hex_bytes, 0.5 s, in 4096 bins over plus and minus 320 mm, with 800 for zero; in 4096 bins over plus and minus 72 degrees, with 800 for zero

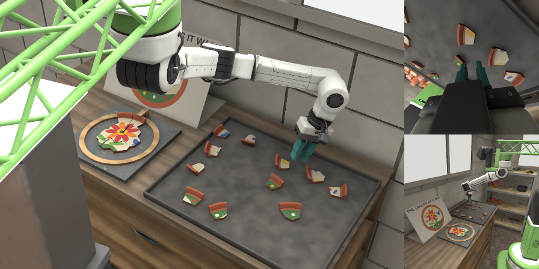R 294 1026 1159, -30 95 -5, 94 31 15, 22. Base. Camera 1970, 0 63 77, 100 -1 0

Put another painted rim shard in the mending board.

611A9B7737FE8949C6C34800800800
